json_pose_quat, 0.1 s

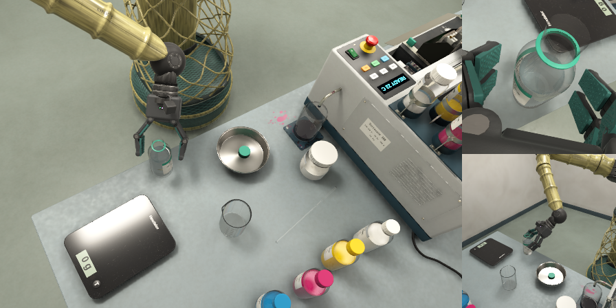R 720 -458 80, 62 -45 -65, -58 -81 0, 92. Camera 1110 -607 848, -34 35 -87, 54 83 12
{"arm": {"position": [0.720, -0.458, 0.080], "rotation": [0.131, 0.864, -0.277, 0.400], "gripper": 0.092}}

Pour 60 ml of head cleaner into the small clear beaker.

{"arm": {"position": [0.730, -0.464, 0.071], "rotation": [0.129, 0.864, -0.276, 0.401]}}
